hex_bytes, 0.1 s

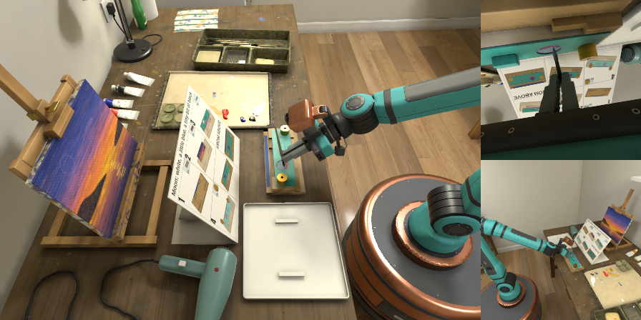R 101 683 556, -85 49 -21, 24 1 -97, 6. Base. Camera 763, -3 78 62, 100 4 0

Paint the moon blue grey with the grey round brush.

80381B7FB800800800FFF800800800
